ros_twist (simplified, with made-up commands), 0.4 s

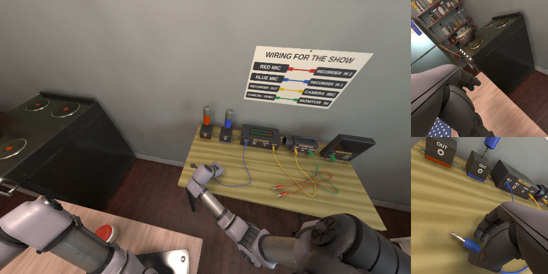R 448 -352 22, 7 0 -100, 4 -100 0, 26, tips 15 27 125, 22 67 125, 5 67 126, -11 40 66, -27 38 59. L 586 204 310, 9 -4 -100, -93 -36 -7, 96, tips 15 12 123, 26 -105 124, 5 -106 125, -16 -106 122, -40 -102 103. Base. Head -46 49. Camera 215 -56 780, 46 -47 -75, -72 -70 0

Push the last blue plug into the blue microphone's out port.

right_twist: {linear: {x: 0.001, y: 0.000, z: -0.019}, angular: {x: 0.00, y: 0.00, z: 0.00}}
right_gripper: {position: 0.020}
right_thumb: {thumb_x: -0.001, thumb_y: 0.012, thumb_z: -0.001}
right_index: {index_x: 0.000, index_y: -0.008, index_z: 0.000}
right_middle: {middle_x: 0.000, middle_y: -0.009, middle_z: -0.002}
right_ring: {ring_x: 0.000, ring_y: 0.000, ring_z: 0.000}
right_little: {little_x: 0.000, little_y: 0.000, little_z: 0.000}
left_twist: {linear: {x: 0.000, y: 0.000, z: 0.000}, angular: {x: 0.00, y: 0.00, z: 0.00}}
left_gripper: {position: 0.096}
left_thumb: {thumb_x: 0.000, thumb_y: 0.000, thumb_z: 0.000}
left_index: {index_x: 0.000, index_y: 0.000, index_z: 0.000}
left_middle: {middle_x: 0.000, middle_y: 0.000, middle_z: 0.000}
left_ring: {ring_x: 0.000, ring_y: 0.000, ring_z: 0.000}
left_little: {little_x: 0.000, little_y: 0.000, little_z: 0.000}
cmd_vel: {linear: {x: 0.000, y: 0.000}, angular: {z: 0.000}}
head: {pan: 0.00, tilt: 0.00}
